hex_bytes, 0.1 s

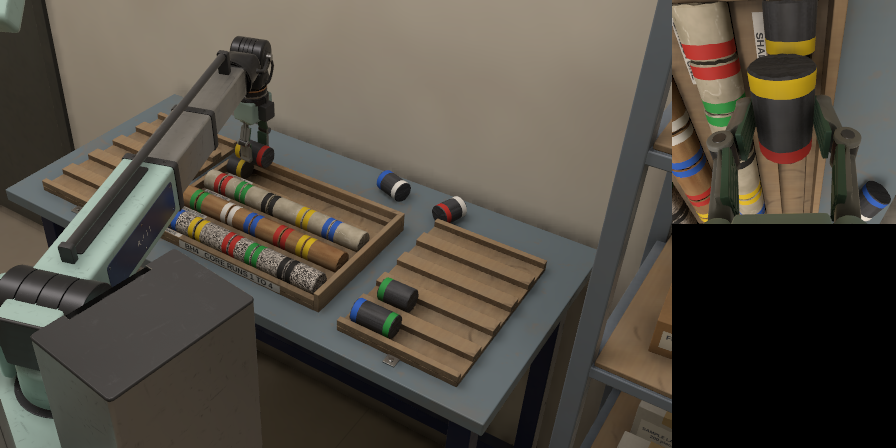R -168 1003 1622, -1 100 0, 56 0 83, 47. Base. Camera 1082, 1 60 80, 100 -1 0

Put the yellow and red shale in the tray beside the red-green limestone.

7F27FF805800800800A37800800800
